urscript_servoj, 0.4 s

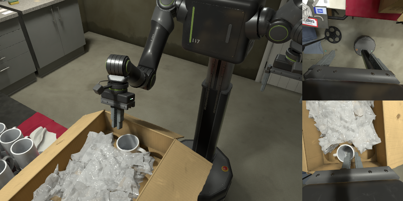R joints 44 0 92 9 -113 15, 633 -128 405, 35 14 -93, 4 -99 -13, 12. L joints -9 146 141 126 -42 37, 311 320 518, 0 0 -100, 0 -100 0, 110. Torso joints 888. Camera 1073 294 1005, -65 -42 -63, -54 84 0
servoj([0.7720, 0.0045, 1.6133, 0.1584, -1.9702, 0.2576]) # right
rq_move(227) # right
servoj([-0.1572, 2.5530, 2.4659, 2.1966, -0.7393, 0.6531]) # left
rq_move(0) # left
set_torso([0.888])

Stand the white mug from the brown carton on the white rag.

servoj([0.7552, -0.0708, 1.4427, -0.0291, -1.8867, 0.1360]) # right
rq_move(199) # right
servoj([-0.1554, 2.5570, 2.4684, 2.1996, -0.7369, 0.6535]) # left
